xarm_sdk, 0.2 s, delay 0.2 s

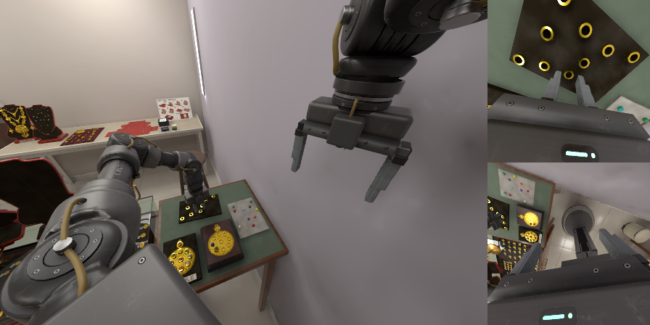R 379 75 539, 0 0 -100, 0 -100 0, 110. L 420 588 40, 0 0 -100, 96 -28 0, 29. Base. Camera 119 56 715, 65 52 -56, 62 -78 0
right.set_servo_cartesian([379.5, 74.9, 538.6, 180.0, 0.0, 0.0])
right.set_gripper_position(850)
left.set_servo_cartesian([419.9, 588.0, 39.8, -179.9, 0.0, 73.7])
left.set_gripper_position(227)
base.move(0.0, 0.0, 0.0)

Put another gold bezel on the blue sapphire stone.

right.set_servo_cartesian([379.7, 75.0, 538.5, 180.0, 0.0, 0.0])
left.set_servo_cartesian([420.0, 588.9, 25.1, -179.9, 0.0, 73.7])
